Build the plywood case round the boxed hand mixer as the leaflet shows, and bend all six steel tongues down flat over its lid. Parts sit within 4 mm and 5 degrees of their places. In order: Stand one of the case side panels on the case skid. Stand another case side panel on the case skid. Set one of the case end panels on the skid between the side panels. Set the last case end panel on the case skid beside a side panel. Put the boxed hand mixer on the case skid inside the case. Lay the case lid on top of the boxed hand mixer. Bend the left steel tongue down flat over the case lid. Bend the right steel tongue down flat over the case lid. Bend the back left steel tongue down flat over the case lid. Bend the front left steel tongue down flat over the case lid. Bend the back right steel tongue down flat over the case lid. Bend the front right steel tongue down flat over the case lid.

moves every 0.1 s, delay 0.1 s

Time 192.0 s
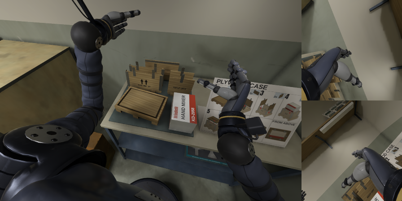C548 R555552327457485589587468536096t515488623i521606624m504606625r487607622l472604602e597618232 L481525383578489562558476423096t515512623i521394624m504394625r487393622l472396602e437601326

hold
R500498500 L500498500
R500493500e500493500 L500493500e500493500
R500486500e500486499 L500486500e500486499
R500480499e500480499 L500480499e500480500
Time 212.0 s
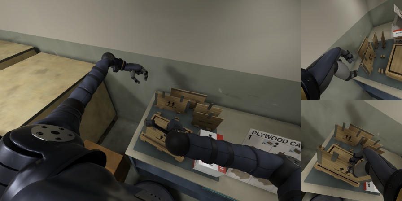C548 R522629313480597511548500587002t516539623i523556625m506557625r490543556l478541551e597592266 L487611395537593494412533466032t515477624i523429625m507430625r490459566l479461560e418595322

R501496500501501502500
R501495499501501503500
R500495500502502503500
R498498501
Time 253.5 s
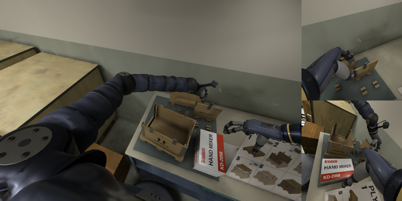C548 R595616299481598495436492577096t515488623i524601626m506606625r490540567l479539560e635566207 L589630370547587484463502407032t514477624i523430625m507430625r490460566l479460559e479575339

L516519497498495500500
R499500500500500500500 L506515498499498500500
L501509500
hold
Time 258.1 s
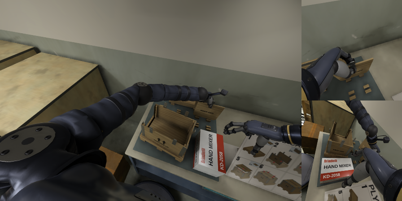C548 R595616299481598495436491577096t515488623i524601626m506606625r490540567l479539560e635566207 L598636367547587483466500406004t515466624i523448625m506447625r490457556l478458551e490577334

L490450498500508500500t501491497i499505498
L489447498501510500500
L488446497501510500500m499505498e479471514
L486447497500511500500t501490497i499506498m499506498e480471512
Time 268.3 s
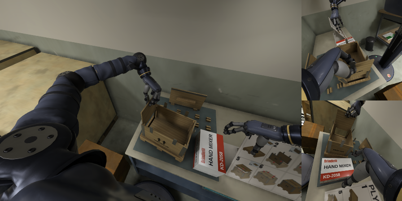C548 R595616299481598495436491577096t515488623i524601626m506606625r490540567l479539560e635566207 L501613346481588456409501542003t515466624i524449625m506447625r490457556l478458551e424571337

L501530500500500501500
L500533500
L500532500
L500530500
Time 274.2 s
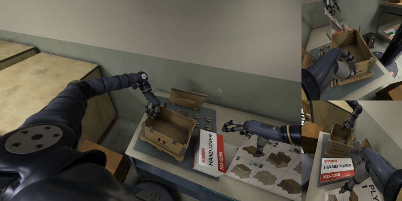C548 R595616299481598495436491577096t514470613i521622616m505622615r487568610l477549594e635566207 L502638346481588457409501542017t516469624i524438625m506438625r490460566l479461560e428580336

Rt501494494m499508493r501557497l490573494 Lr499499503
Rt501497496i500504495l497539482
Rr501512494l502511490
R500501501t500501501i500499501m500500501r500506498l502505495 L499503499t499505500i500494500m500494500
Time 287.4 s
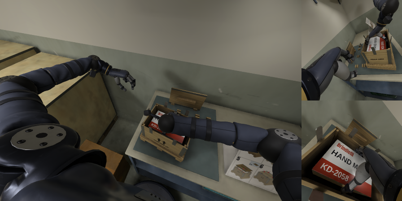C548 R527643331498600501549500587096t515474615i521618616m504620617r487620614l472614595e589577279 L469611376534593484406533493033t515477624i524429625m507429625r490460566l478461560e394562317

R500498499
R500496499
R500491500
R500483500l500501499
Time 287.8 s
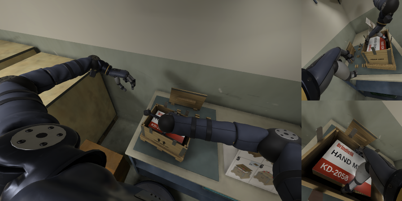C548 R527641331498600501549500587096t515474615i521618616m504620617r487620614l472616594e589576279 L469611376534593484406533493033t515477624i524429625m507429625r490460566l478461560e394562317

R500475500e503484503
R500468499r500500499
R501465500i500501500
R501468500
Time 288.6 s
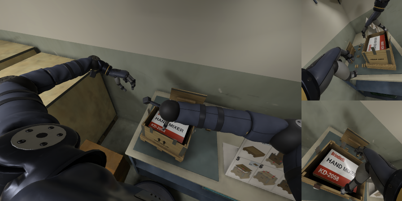C548 R527621331498600501549500587096t515474615i521619616m504620617r487620613l472615594e591566281 L469612376534593484406533493033t515477624i524429625m507429625r490460566l478461560e394562317

hold
hold
hold
hold
R500500500
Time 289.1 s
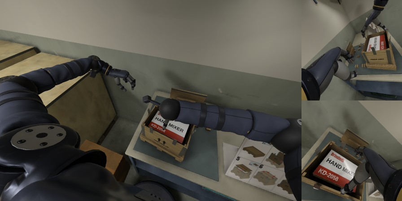C548 R527621331498600501549500587096t515474616i521619616m504620617r487620613l472615594e591566281 L469612376534593484406533493033t515477624i524429625m507429625r490460566l478461560e394562317

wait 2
R500500500t500501500i500499500
Rt500503502i501496503m501498502r500491503l499500500
Rt501508505i502492506m501494505r500459503l501479511
Rt501511506i503490507m502489507r502428479l504442507
Rt500510505i502490505m502489506r502435454l507428479
Rr504466456l506449455
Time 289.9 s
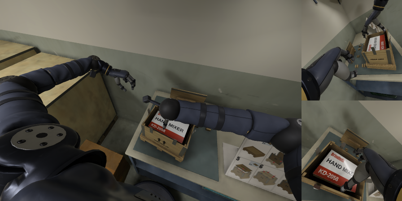C548 R527621331498600501549500587096t516483621i523611622m506612623r486558605l473573606e591566281 L469612376534593484406533493033t515477624i524429625m507429625r490460566l478461560e394562317

Rr502492474l504482460
Rr500499491l501498484
Rr500500495l501500498
R501499500501500499500t500504501i500501500m500498500l500500498 L504500501500499500500
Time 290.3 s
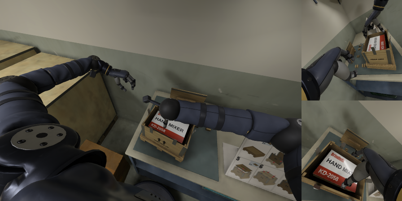C548 R527621331498600501549500587096t515487623i523602626m507607625r490540568l479538562e591566281 L469612376534593484406533493033t515477624i524429625m507429625r490460566l478461560e394562317

R503496501503500499500t500515504i500495501m500492501r500500497l501501497 L510501502499497500500
R506491501506499498500t500504501i500497500m500495500r500500499l500501498e505491499 L520503504498494500500
R509485502510498497500t500503500m500495500 L531504507496490501500
R512481503513498496500t500500499i500498499m500496500r500500501 L542505510495486502500
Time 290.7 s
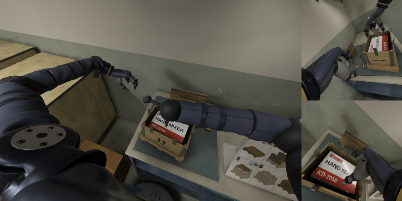C548 R528618332501600507548493587089t515495625i523598626m506601626r490540565l479539560e593563280 L475613377535592484407533486033t515477624i524429625m507429625r490460566l478461560e397564319

R515479503516498495500i500497500m500495500 L549506511494484502500
R515477504517498495500t500507500i500496500m500495500 L552507512494483502500
R515476504517498495500t500502499i500496500m500496500e512486494 L553507512494482502500
R515477504517498495500t500508500m500495500e511485494 L554507512494482502500
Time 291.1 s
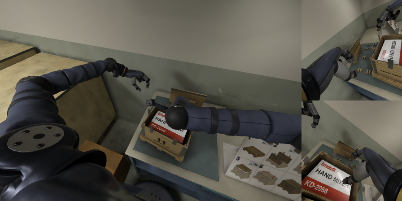C548 R534608335507595531544469584080t515499625i523595626m506595625r490540566l479539560e598558278 L496616382536592483412527462033t515477624i524429625m506429625r490460566l478461560e406568327

R515477504518498494500t500503500i500496500m500495500 L553507513494482502500
R515477504518498494500t500509500i500496500m500495500 L553507513494482502500
R516477504517498495500t500503500i500496500m500495500 L553507513494481502500
R516477505517497495500t500509500i501490500m500495500 L554507512494481502500
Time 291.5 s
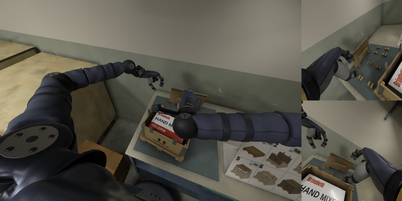C548 R541597337513583555538445574068t515506625i523589626m506589625r490540566l479539560e603553274 L519619388537591483424519437033t515477624i524429625m506429625r490460566l478461560e421569336

R516478505517497494500t500503500i501496500m500495500e510488492 L553506513494482502500
R516478505517498494500t500509500i500490500m500490500e508489493 L553507513494482502500
R515477505518498495500t500508499i499497499m500494499r500500499l500500499e510490492 L553508513494482502500
R514479504517498495500t500500499i500498500m500498500r500500501 L551509513494482502500
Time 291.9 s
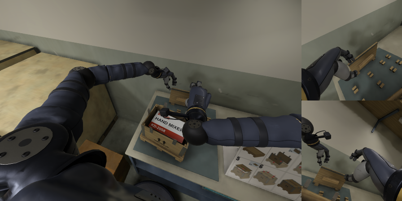C548 R548587341516565574530425559052t515514625i524580626m506580626r490540566l479539560e607548271 L542622393539591484443510418033t515477624i524429625m506429625r490460566l478461560e443569343

R513482504515498496500t500501500i500498500m500498500r500500501 L549510512495483503500
R511486503511498497500t501515497i500490499m500491498r500500499l501500499 L542513510496485502500
R507490502508499497500t500502500i500497500m500497500r500500499l501500501 L532517508497488501500
R503494501t500509499i500495499m500495499l501500500 L519519506498492501500
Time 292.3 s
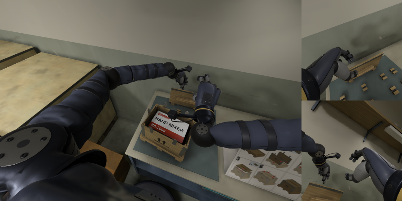C548 R553579343517548586524413543036t516523623i523574625m506574624r490540566l479539559e610547268 L561627398540590486463502407033t515477624i524429625m506429625r490460566l478461560e465571343

R500498501502500500500t499493501i500503500m500503501r500500501l500500501 L507516503499496501500
L501511501e506501498
R500500500500500500500i500503501
hold
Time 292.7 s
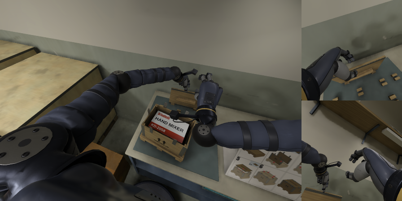C548 R554578343517545588523412541042t515519624i524576625m506576625r490540566l479539560e611547268 L565632399540591486467500405033t515477624i524429625m506429625r490460566l478461560e470573342

L500500500
hold
L500502500t501498500i500501500m500501500
R499500500 L501504499t501493499i499503500m500503500r500500498l501500498
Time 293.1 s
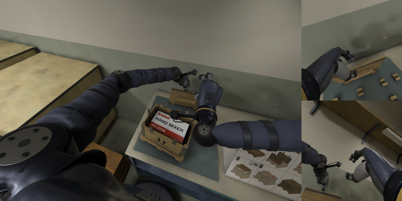C548 R554578343517545588523412541044t515517624i524576626m506576625r490540566l479539560e611547268 L565633399540591486467500405033t515477624i524429625m506429625r490460566l478461560e470573342

L504508498t500496500i500504500m500504500r500501500l501500500
L506513498t500498500i500501500m500501500r500501500
L507517497t500495499i500503499m500503499r500500499l500500499
L508517497t500501500i500501500m499500500r500499500l500500501
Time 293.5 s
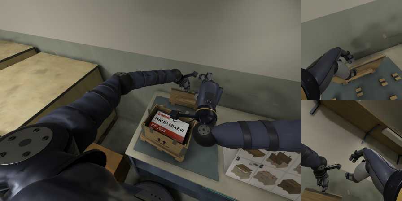C548 R554578343517545588523412541044t515517624i524576626m506576625r490540566l479539560e610547268 L567637398540591486467500405026t515473624i524432625m506432625r490460566l479461559e473576340

L507514498t500495499i500503500m500503500r500499499l500500499
L504510499t500501501i500501501m500502501r500500501l500500501
L502506499t500498500i500501500m500501500
Lt501492498i499504499m500504499r500500499l500499498
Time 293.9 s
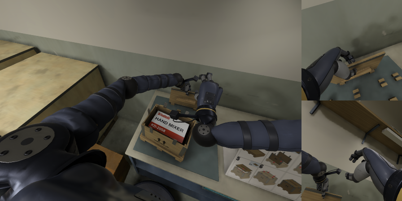C548 R554578343517545588523412541044t515517624i524576626m506576625r490540566l479539560e610547268 L570642398540591486467500405021t515470624i524434625m506435625r490460564l479461559e477578339

Lt501485496i499508498m500507498r500500497l501500497
Lt501488497i499506498m500506498l501500497
Lt500493498i500502499m500502499r500500497l501499498
Lt501491497i500501499m500502499r500500497l500500498
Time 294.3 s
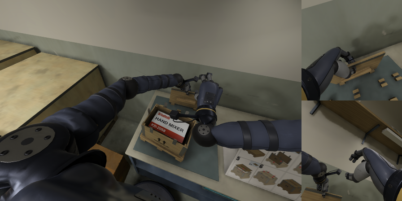C548 R554578343517545588523412541044t515517624i524576626m506576625r490540566l479539560e611547268 L570642398540591487467500406008t515463622i523441623m506441623r490459562l479461556e477578339

Lt501491497i500501500l500500498
Lt501490497i500503500m500503500r500499497l500500498
Li500503500l500499498
Lt501490497i500504499m500503499r500499497l500499498
Lt501490497i499505499m500504499l500499498
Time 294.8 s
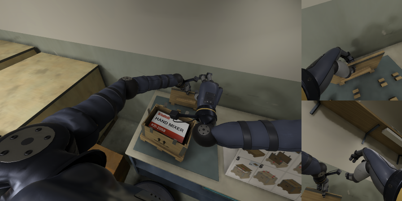C548 R554578343517545588523412541044t515517624i524576626m506576625r490540566l479539560e611547268 L570642398540591486467500406005t515462622i523442624m506442623r490458557l478459552e477578339

Lr499499498
Lt501489497l500499499
R501501501501500499500 L500501500
R501502502502500498500e496499503 L500498500t501490497m499505499
R501504504504500497500 L500491499i500506498m499505498
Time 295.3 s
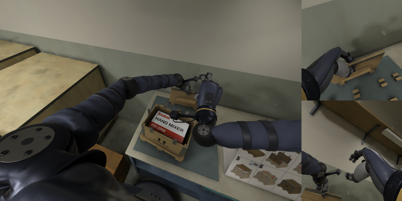C548 R554578343518544588522411539044t515517624i524576626m506576625r490540566l479539560e610547269 L570642398540591486467500405005t515461623i523441624m506441624r489457556l478458551e477578339

R501505506508500496500 L500481499t501493498i500505499
R501507507511500495500e497521504 L500468499t501494498i500504499m500504498
R501508508513500493500e498529502 L498459497t501492497e486478509
R502509509514500492500e497531501 L498453494t501490496i499505498m500504498e485474509
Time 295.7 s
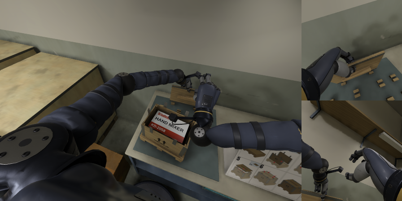C548 R555580347521529593515405526044t515517624i524576626m506576625r490540566l479539560e608554270 L570630397540591487468500405005t515462623i523442625m506442624r489457556l478458551e472572341

R502510510515500492500e495530501 L497449493m500505498e487473509
R502510509514500492500e495529500 L497447491t501489496e487475507
R501508508512499493500e496526498 L497445491500501500500e488474506
R501506506509499495500e497521498 L497446491e491474503
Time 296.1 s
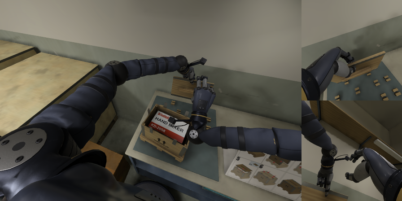C548 R556583351523507597503400506044t515517624i524576626m506576625r490540566l479539560e606567270 L568608393540591487467501405005t515462623i523442624m506442624r489457556l478458551e466561344

R501504504506500497500e497517498 L497446492e493475502
R501501502504500498500e499510498 L497447489499501500500e493475502
L495449486e492477501
R500500499 L492454480500501500500e489479501
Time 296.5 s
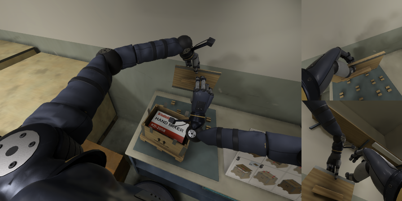C548 R556584353523499597500400499044t515517624i524576626m506576625r490540566l479539560e606571269 L567586389540591486467500406005t515462623i523442624m507442624r489457556l478458551e463550345

L490460472500502500500t502490497e484480500
L488467467
L488472465500502500500
L490479470
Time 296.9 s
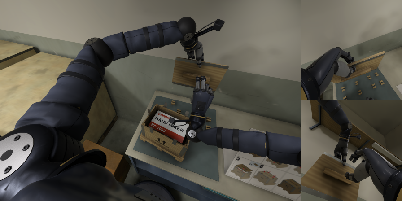C548 R556584352523500597500400500044t515517624i524576626m506576625r490540566l479539560e606571269 L562571376540591486465501406005t515462623i523442624m506442624r489457556l478458551e456543345

L493487480
L496493489
hold
hold
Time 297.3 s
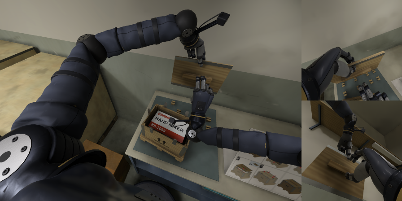C548 R556584352523500597500400500044t515517624i524576626m506576625r490540566l479539560e606571269 L560567370540591485464501407005t515462623i523442624m506442624r489457556l478458551e453542345

hold
hold
R501500503
R503501508499500500500t500501500i500499500
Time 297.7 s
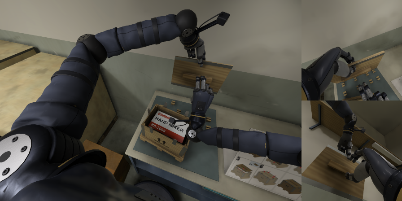C548 R556584353523500597500400500044t515517624i524576626m506576625r490540566l479539560e606571269 L560568370540591485464500407005t515462623i523442624m506442624r489457556l478458551e453542345

R504502514499500499500t501505500i500497500m500498500r500500499l500500499
R505502519t500503500i500496500m500497500r500500499l500499500
R506501521t500503500i500498500m500498500
R505500520t501509499i500495499m500495499r500500498l501500498e496508500
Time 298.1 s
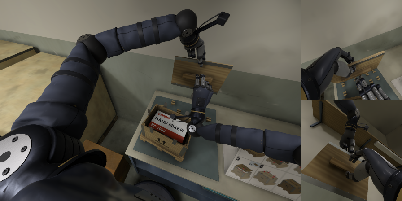C548 R558585361523500597499400500038t515520624i524573626m506574625r490540566l478539560e604572271 L560568370539591485464500407005t515462623i523442624m506442624r489457556l478458551e453542345

R504500516t500502500i500498500m500499500r500500501l501500500
R503500510t500507499i500496499m500496499r500500499l500501499
R501500504t499496501i500502501m500501501r500500501l500500501
Ri500502500
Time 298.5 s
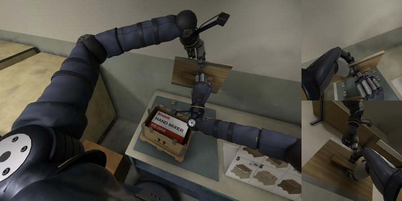C548 R560586366523500597499400500029t515526624i524570625m506571624r490540565l479539559e602574271 L560568370540591485464500407005t515462623i523442624m506442624r489457556l478458551e453542345

Rt500495501r500500501
Rt500505500i500494500m500496500
Ri500495500m500495500
Rt500506500i500495500m500495500
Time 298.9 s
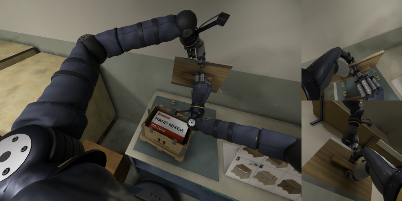C548 R560586366523500597499400500027t515526624i524567626m506568625r490540566l479539559e602574271 L560568370540591485464500407005t515462623i523442624m506442624r489457556l478458551e453542345

Rt500505500i500494500m500495500
Rt500499500m500495500
R500499500t500499500i500494500m500495500
Rt501505498i500498499m500499499 Lt502489496i499506498m499506497
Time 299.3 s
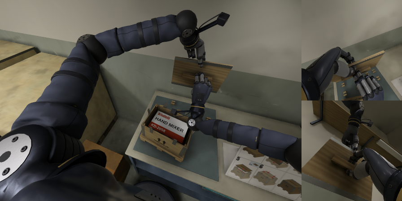C548 R560585366523500597499400500022t515526625i524563626m506563626r490540566l479539559e602574271 L560568370539591485464500407005t515462623i523442624m506442624r489457556l478458551e453542345

Rt501514497i499497499m500498499r500500498l500500498
Rt502520495i499494498m500496498r500500497l501500497
Rt502519494i499492497m500493497
Rt502518495i499490497m499492497r500500497l501501497
